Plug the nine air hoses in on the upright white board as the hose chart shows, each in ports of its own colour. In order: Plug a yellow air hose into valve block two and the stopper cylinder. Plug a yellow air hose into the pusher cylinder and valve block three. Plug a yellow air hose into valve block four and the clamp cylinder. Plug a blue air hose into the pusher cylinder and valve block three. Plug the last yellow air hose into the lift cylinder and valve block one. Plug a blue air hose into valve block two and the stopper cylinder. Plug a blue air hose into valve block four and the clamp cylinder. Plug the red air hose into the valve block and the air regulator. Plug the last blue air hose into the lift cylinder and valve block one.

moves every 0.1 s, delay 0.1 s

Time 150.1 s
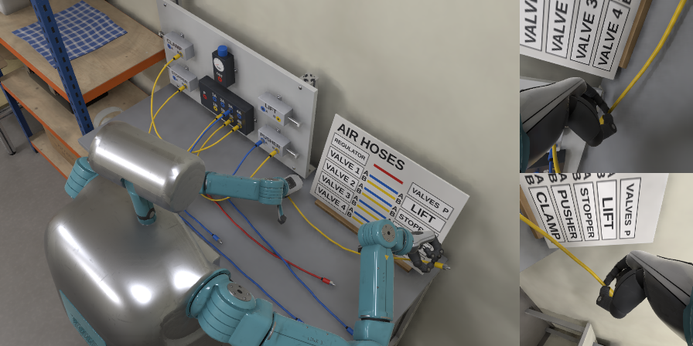C550 R605781410555571457566494575000t517537607i519554608m507545563e549766344 L517824502478588542418507443000t517465606i519449608m506455563e436788485

R481494515500488503500 L490474493500507499500
R476492519500485504500 L487465495499510499500t501494497e487493520
R473492522500484504500 L485458498499513499500t501493497i502507496
R472491524500483504500 L484457502499515500500t501492496i502508495
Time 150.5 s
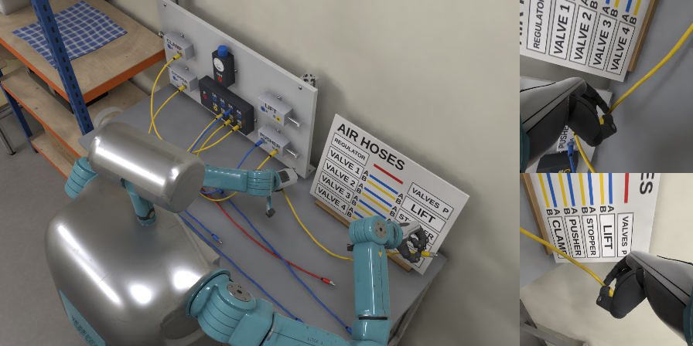C550 R597778417559573467552497586000t517537607i519554608m507545563e549766344 L512812500485589544412508453000t517465606i519449608m507455563e432787491

R471491524500483505500 L484460506499516500500t501491496i501509494
R471491524500482505500t501506497i501494497 L485465509500516499500t500494497i499506496m500501501
R471491524500482505500t501505497e503496509 L485473511499516499500t500496498i500505497m500501503
R471491524500482505500e503496511 L485481512499517499500m500501504
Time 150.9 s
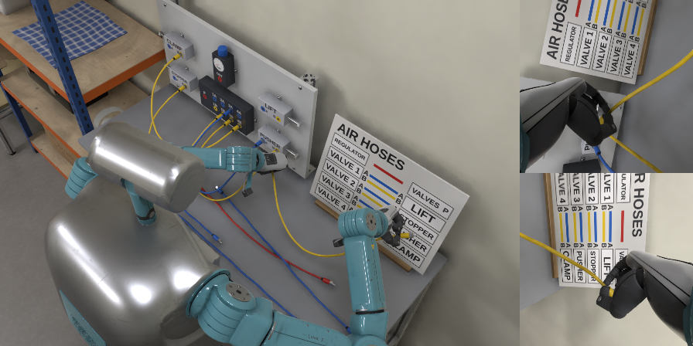C550 R584774428561577483528500596000t517537607i519554608m507545563e550765347 L506796503497589546404509475000t518464606i520449608m507455563e424782501

R471491525500482505500e503497514 L486486512499517499500t501495498i501505497m500501504
R471491525500482505500i501495497 L485491512499517499500i501506496
R471491525500482505500 L485494512499517498500t501494497m500500501
R471490525500482504500 L485496512499518498500t501493497
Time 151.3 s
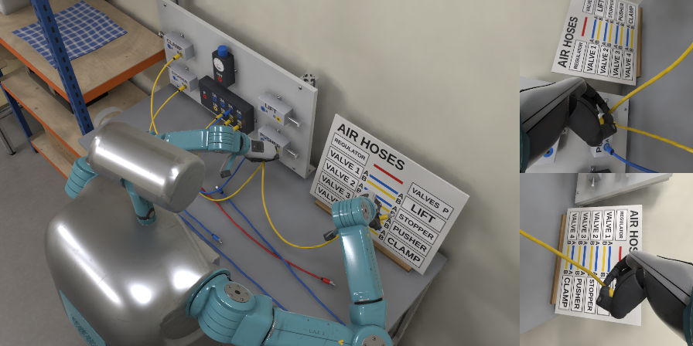C550 R572771439558581498502501600000t518536607i519553608m507545563e551764353 L500791508509589544401511500000t517465606i519449608m507456568e411779508

R471491524499482504500 L486497512499518499500t501492497i502507495m500499499
R471491524499482505500 L486497512499517499500t501492496i502508495m500499498
R471491525500482505500 L486497512499517499500t501491496i502508494
R471491525500482505500 L485497512498517499500i502509494
